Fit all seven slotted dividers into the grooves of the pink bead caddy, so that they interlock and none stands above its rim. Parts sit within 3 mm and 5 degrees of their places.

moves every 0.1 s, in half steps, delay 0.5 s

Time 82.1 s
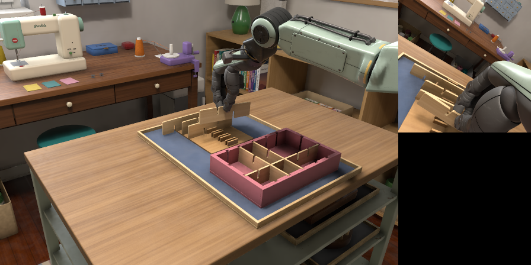C526 R523592471497600507466492594000t520547648i532564649m510565649r486551568e601543380

R554502454500560498500
R554504454500560498500
R552504456498558498500
R550502458498556498500
R546502462498552498500
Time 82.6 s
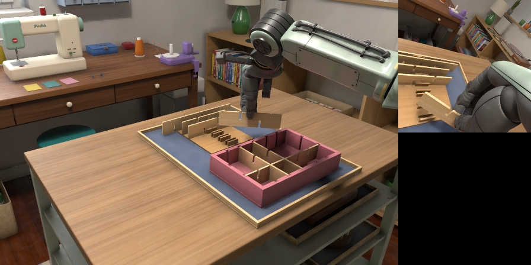C526 R538592459501600507520493598000t520547648i532564649m510565649r486551568e604546372

R539502466498544498500
R529506475500534498500
R521512481500526498500
R514516489498514498500
R504516498498506498500
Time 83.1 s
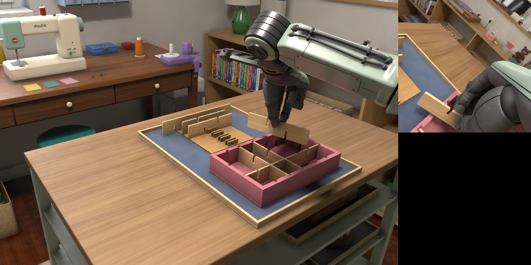C526 R552592447504600506568493573000t520547648i532564649m510565649r486551568e604546370

R500512500
R500506500
hold
hold
R500504498500502500500
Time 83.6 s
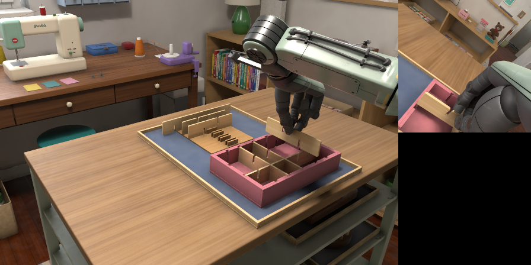C526 R558594442506600504581493558000t520547648i532564649m510565649r486551568e603546370

R498508498498504500500
R498512500
R500514500
R500518500
R500520500
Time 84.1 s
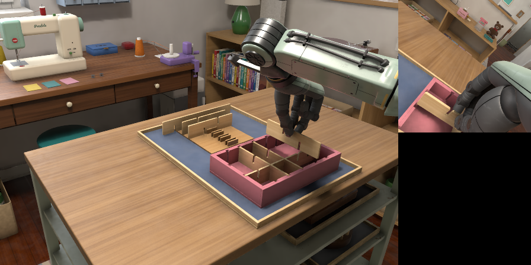C526 R558595442506600504581493558000t520547648i532564649m510565649r486551568e603546370

R500524500
R500530500
R500532500
R498530500
R500528500
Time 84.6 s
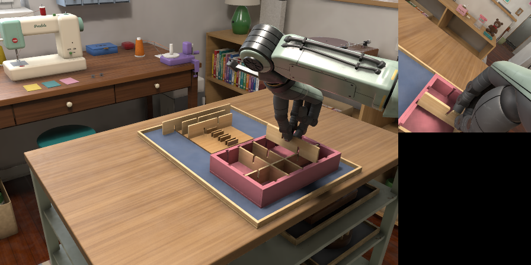C526 R557599442506600503582493557000t520547648i532564649m510565649r486551568e602545371

R500526500
R500520500
R500514500t505527488i496487494m497486492r500501499
R500512500
hold
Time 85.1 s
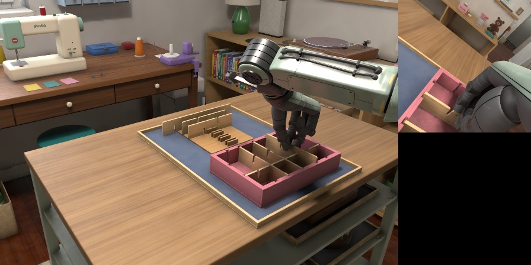C526 R557606442506600503582493557000t520547648i532564649m510565649r486551568e602545371

hold
R500510500t502514495i498493498m499493497
R500508500t501500500i500499500m500499500
Rt500499500i500501500m500501500
R500506500
R500498500t500500499i500501499m500501499
R500492500t500499500
R500480500i500502500m500502500
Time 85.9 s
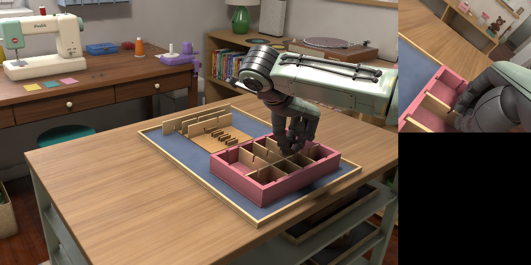C526 R557607442506600503582493557000t520547648i531565650m509565649r486552567e602545371

R498468502t500499500m500501500
R488452511500490500500m500502500r500499502
R477446521500476500500t500499500i500502500m500502500r500498506
R464468536500460500500t500499501i500502501m499502501r500499507
R450494548500448500500t500498501r500499507
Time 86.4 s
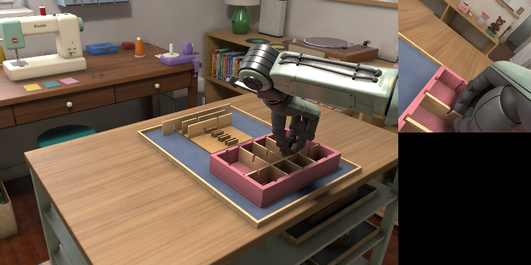C526 R557605442506600503582493557004t520544648i531567649m509567649r486552567e602545371

R442506555502442500500r500499506
R440508557502440500500r500499505
R442508555500440502500r500499503
R442508555500440502500
R442508557502440504500
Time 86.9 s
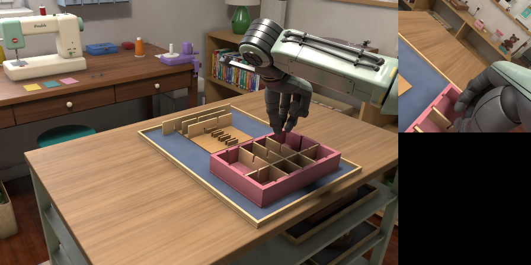C526 R549596450505600504563494578009t519543648i531570650m508570649r486550574e601545372

R440508557502440504500
R442508557502440502500
R442510557502440502500
R446508552500444504500
R450506548500448504500
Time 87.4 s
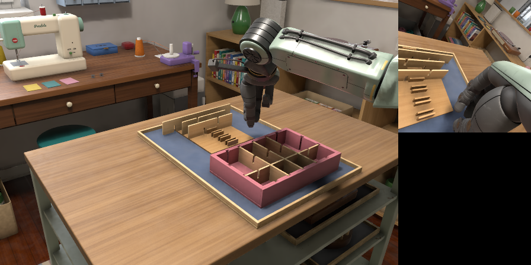C526 R533597465502600506511494599009t520542649i531570650m508570650r486548579e600543377

R460506540500458504500
R469506531500468504500
R479504521502478504500
R487502513500486502500
hold
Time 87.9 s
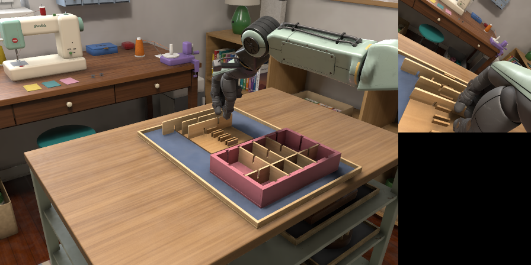C526 R518599480498600506458494590009t520542649i531570650m508570650r486548579e595538389

hold
hold
R502514500
R504524498
R502530498
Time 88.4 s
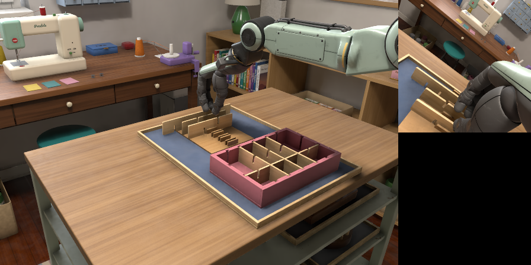C526 R512599485496600505441493581009t520542649i531570650m508570650r486548579e592534396

R500532500
R500528500
R500522500
hold
hold
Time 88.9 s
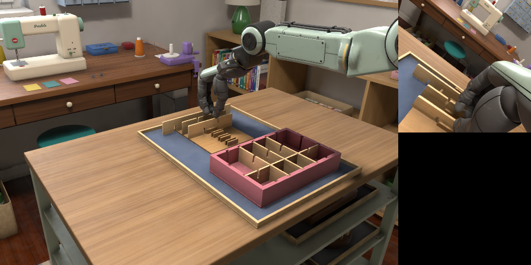C526 R513603485496600505441493581009t520542649i531570650m508570650r486548579e592534396

hold
R500506500500500500500
Rm500501501
hold
Rt500503500i500496500m500498501
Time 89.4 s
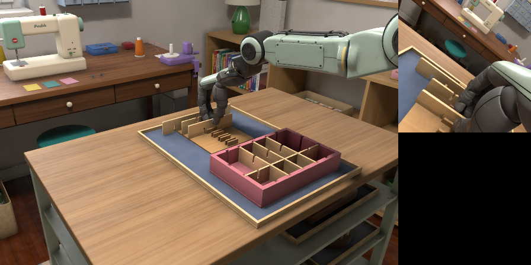C526 R513607485496600505442493581009t520542649i531570650m508570649r486548579e591533396

Rt500505500i500494500m500495500
Ri500494500m500495500
Rt500505500i499495500m500495500
Rt500505498i499496498m500498499
Rt502517494i498491496m499494496r500500498
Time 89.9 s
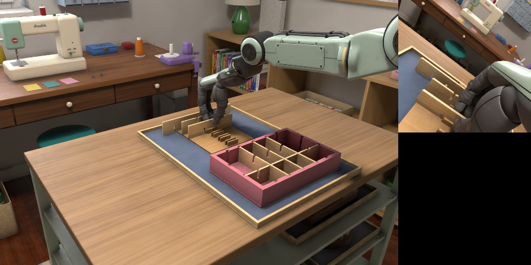C526 R513607485495600506442493581008t520542649i531569650m508570650r486548579e592533396

R500504500t503528488i497487494m499489493r500500496
R500502500t504530486i496485493m499487493
R500494500t504530486i496484493m499486493r500500496
R500480500t504529487r500500497
R500462498r500500497
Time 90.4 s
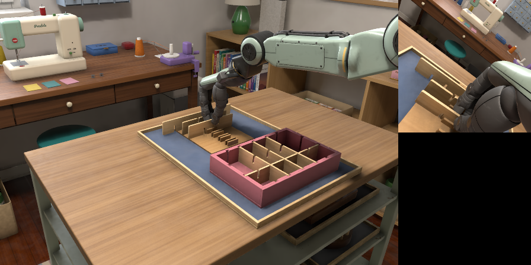C526 R513607485495600506442493581000t519546649i531564650m508565650r486548579e592533396

R502442496500498500500r500501497
R505440484500486500500
R512460459500468500500r500501497
R519482439500456500500
R523494427498446500500r500501498
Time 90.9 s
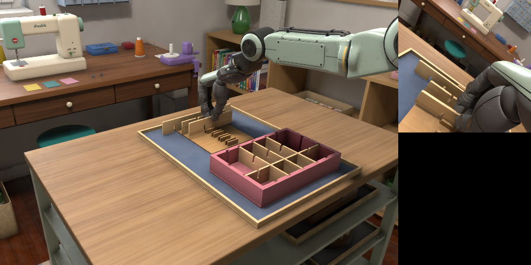C526 R513602485496600506442493581000t520547648i532564650m508565649r486548573e592534395

R525500423498442500500
R524504421498440500500r500502498
R524504421498440500500
R524502421498442500500
R524504421498442498500
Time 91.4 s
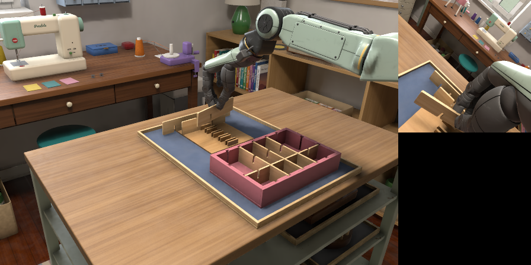C526 R517592472494600505419492559000t520547648i532564650m508565649r486550569e601540388

R524504421498440498500
R523502423498440500500
R523504423498442500500
R521504427498444498500
R519502435498450498500
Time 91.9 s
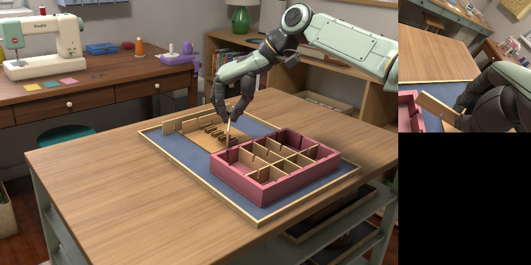C526 R524592450493600501401493507000t520547648i532564650m508565649r486552567e608544382

R516504447496460500500
R512508457496470500500
R509514472498478498500
R503518486
R500516496
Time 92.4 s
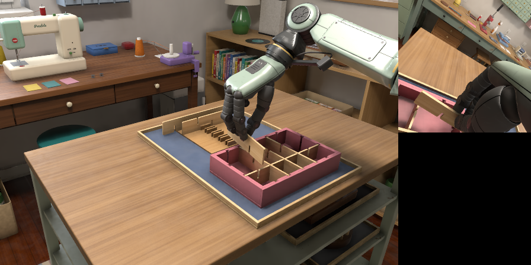C526 R530592430493600498411493456000t520547648i532564650m508565649r486552567e609545380

hold
hold
hold
R498504502502504500500
R494506502504508500500
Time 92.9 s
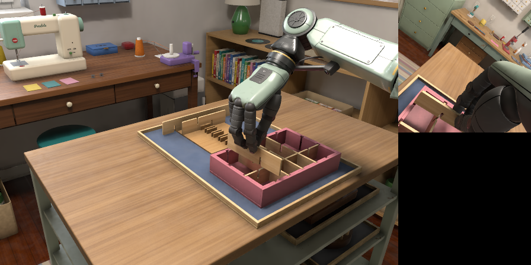C526 R531595423494600496419493442000t520547648i532564650m508565649r486552567e609545379

R496510500
R500514498
R500518500
R500522500
R500526500
R500530502
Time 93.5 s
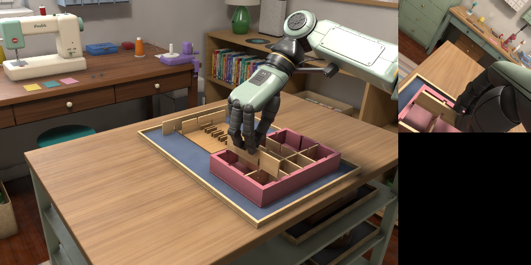C526 R531596423494600498417494445000t520547648i532564650m508565649r486552567e609545378

R500534502
R500534502
R500532500
R500526500
R500522502
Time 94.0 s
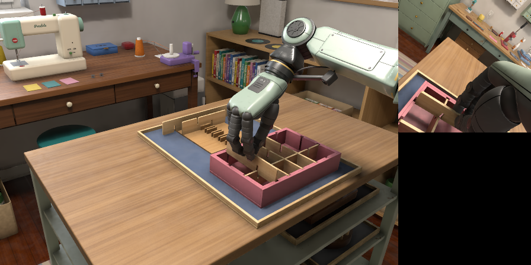C526 R531600423494600498417494445000t520547648i532564650m508565649r486552567e609545378

R500516500
R500512500
hold
R500512500500500498500
hold
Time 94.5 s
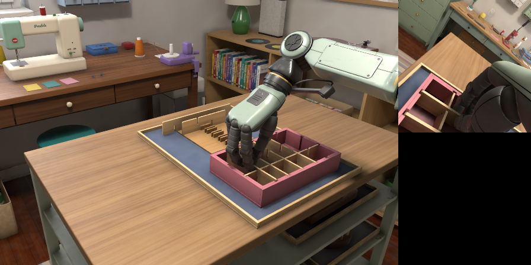C526 R531607423494600498417494445000t520547648i532564650m508565649r486552567e609545378

Rt504522491i496488495m499489495
R500510500t501508498i499496499m500496499
R500508500t500499500i501500500m500501500
Ri500501500
R500506500
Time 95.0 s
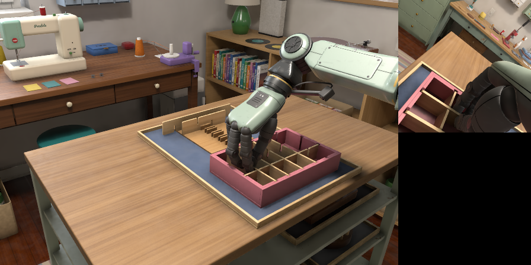C526 R531607423494600498417494445000t520548648i532564650m508565649r486552567e609545378

R500498500t500500499i499501500m500501500
R500492500t500498500i500503500m500503500
R500482500t500497499i500504499m500504499
R500470502500502500500t500497500i500502500m500502500
R495452514500510500500t500499500i500503500r500498505
R489446531500520500500t500500501r500499506
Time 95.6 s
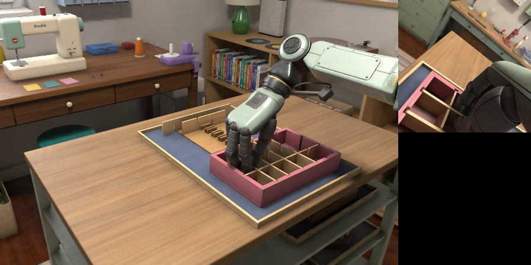C526 R531607424495600498417494445003t519545648i532566650m508567650r486552567e609545378

R480466555498534500500i499501500r500499506
R473492575498548502500m500501500r500499506
R470506587500556502500r500499506
R470508587500558500500r500498505
R468508588502560500500r500499503
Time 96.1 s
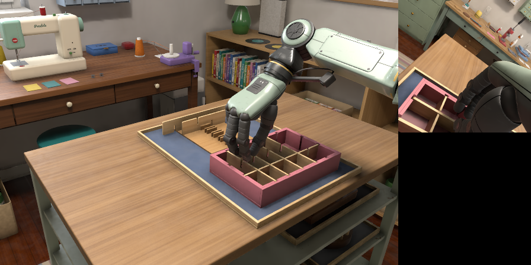C526 R529597427494600499413495451009t519542648i532570650m508570650r486550571e609545379

R468508588502560502500
R468508590502558502500
R468508590502558502500
R468508590504558502500
R468508586504558500500
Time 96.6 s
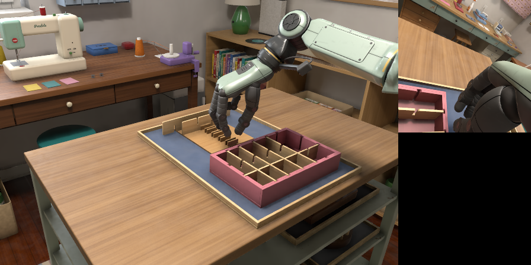C526 R521596450494600500400494501009t519542649i531570650m508571650r486548579e606543385

R470506579502554500500
R471506573502550502500t500499500
R477506561504540502500
R482506547504530500500
R487504531502522500500
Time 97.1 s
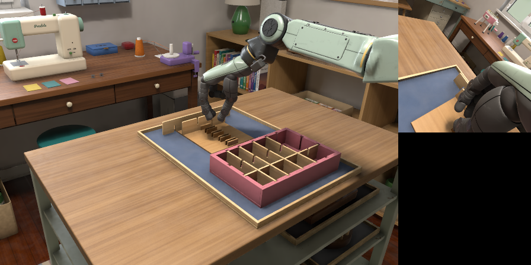C526 R513598474495600503416494554009t519542649i531570650m508571650r486548580e597537393

R493502516502514500500
R496502506
R498502502
hold
hold
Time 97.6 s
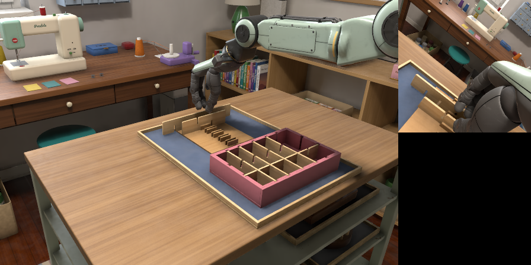C526 R507599490495600505439493579010t519541649i531570650m508571650r486548580e587528401

R502514498
R504524496
R502532498
R500534500
R500530500
R500522500
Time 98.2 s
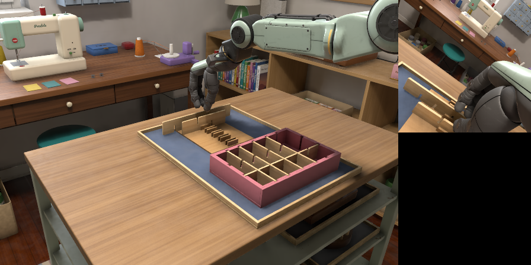C526 R507599490495600506441493581010t519541649i531570650m508571650r486548580e586527402

R500510500
hold
hold
R500506500
Rt500502500i500498500m500499501
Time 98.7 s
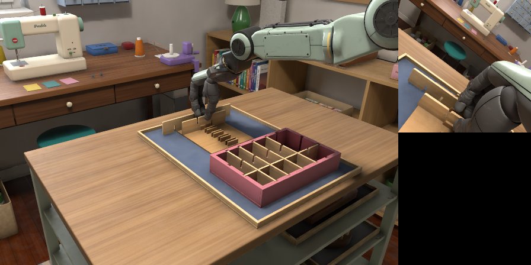C526 R507607490495600506441493581010t519541649i531570650m508571650r486548580e585525404

Rt500505500i500495500m500496500
Rt500505500i500494500m500495500
R500506500t500505500i500494500m500495500
Rt500501500i500497500m500496501
Rt501507498i499496499m500498499
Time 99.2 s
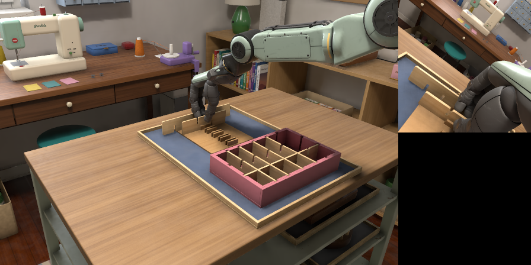C526 R507607490495600506441492581010t519541649i531570650m508570650r486548580e585526403

Rt502519493i498491496m499493496r500500497
R500504498t504530487i496486493m499489492r500500496
R500500500t504531486i496485493m499487492
R500486500t504531486i496484493m498486492r500500497
R500468500t504530487r500500497
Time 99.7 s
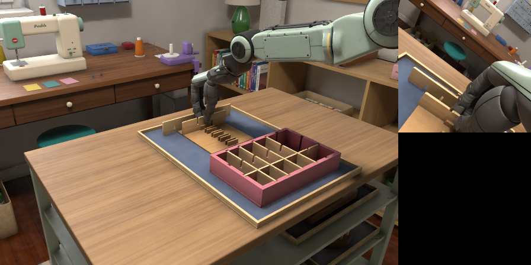C526 R507607490495600506441492581001t519545649i531565651m508565651r486548580e585526403

R502448498500502500500r500500497
R508438494500506498500r500501497
R527452479500522498500r500501497
R548476464500538500500
R564492453500550500500r500501497
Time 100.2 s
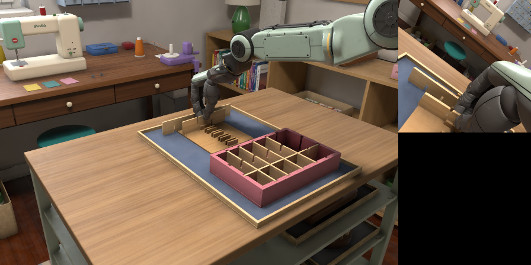C526 R507605490495600506441493581000t519548648i530564650m507565649r486548575e586527402

R570498447500556500500
R574502445500558500500
R574502447498560498500r500502498
R574502447498560498500
R574504447500560498500
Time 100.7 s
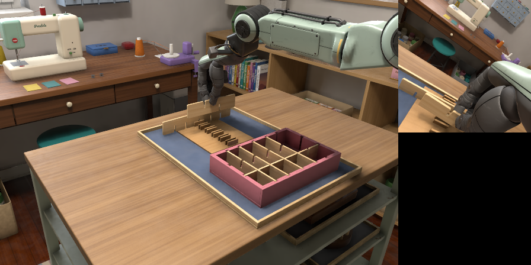C526 R515593484497600507459492591000t518548648i530565650m506565649r486549570e593537390

R574504445500560498500
R574502445498558498500
R574504447498558498500
R572504449498558498500
R566504453498552496500
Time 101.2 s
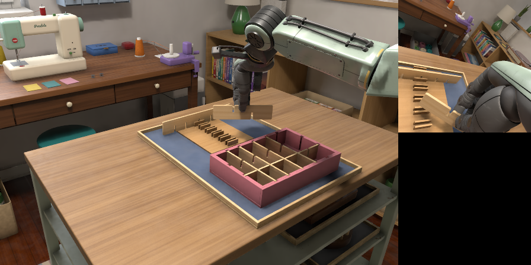C526 R535592469500600507514493599000t518548648i530565650m506565649r486552567e601544377

R556504459498546496500
R543506468498536498500
R533510477498526498500
R519516487498516498500
R508518496
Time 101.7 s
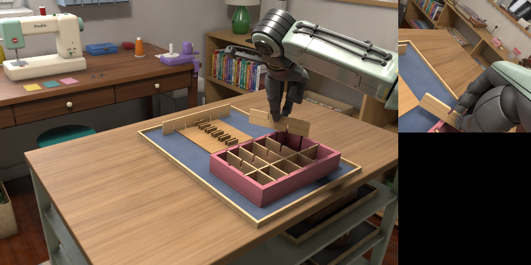C526 R556592455503600506563493577000t518548648i530565650m506565649r486552567e606546371

R502514500
hold
Rt504529487i497483493
hold
hold
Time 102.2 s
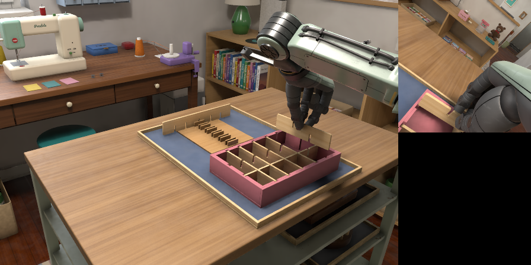C526 R565594448505600504581493559000t518548648i530565650m506565649r486552567e607547370

R498504498502502502500
R498506498506504504500
R498510498504504502500
R500514500
R500516500
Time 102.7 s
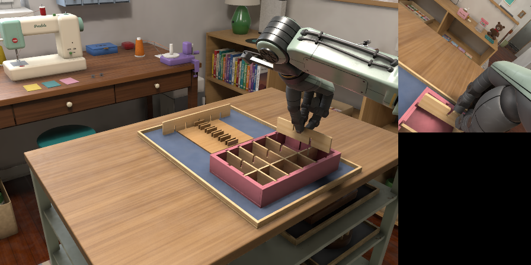C526 R565595448506600504581493559000t518548648i530564650m506565649r486552567e607547370

R500520500
R498524500
R498530500
R498534500
R498534502
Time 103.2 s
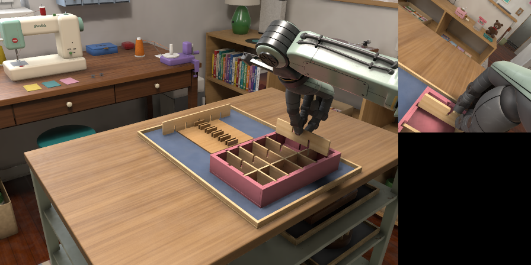C526 R565597448504600506582493557000t518548648i531564650m506565649r486552567e607547370

R500532500
R500528498
R500522500
R500518500
hold
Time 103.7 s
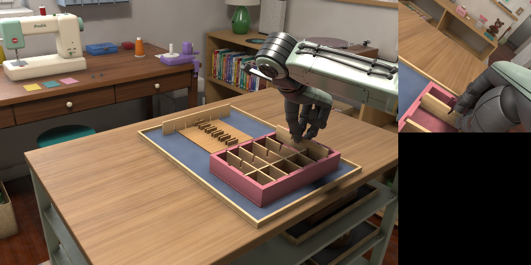C526 R565603448504600507582493556000t518548648i531564650m506565649r486552567e607547370

hold
Rt502516494i498490496m501492496
R500508500t500502500i500499500m500499500
R500506500t500499500i500501500m499500500
Rm499501500
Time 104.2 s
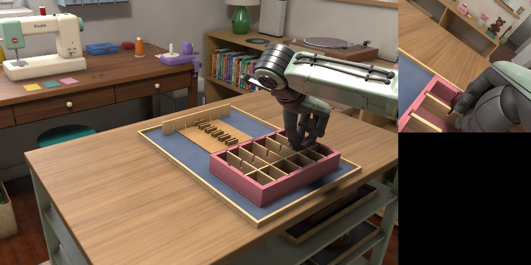C526 R565607448504600507582493556000t518548648i531564650m506565649r486552567e607546370

R500502498t500500499i500501499
R500494498t500500499m500501500
R500480500t500497500i499503500m500503500
R500466500t500497500i499503500m500503499
R500448500i500503500r500499502
R500438500t501499500m501501500r500498506
R500450500m502500501
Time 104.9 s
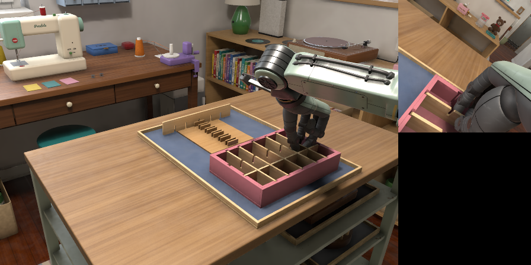C526 R565607448504600506582493557003t518545648i531567650m506567650r486552567e607547370

R500470500r500499506
R500488502r500499506
Rm501500500r500499506
R500502500r500499504
hold
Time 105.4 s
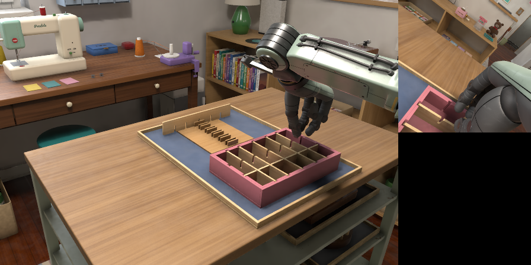C526 R564594448504600507582493557009t518543648i531570650m506570649r486550571e607547370

hold
R500514500e500510500
R500530500e500528500
R500542500e500540500
R500542500e500542500
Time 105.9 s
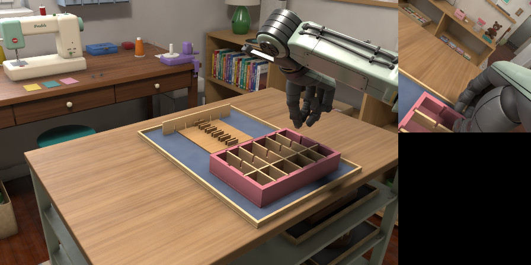C526 R565591448504600506582493557009t519543648i531570650m508570650r487549579e607547370

R500534500e500536500
R500520500e500520500
hold
hold
hold
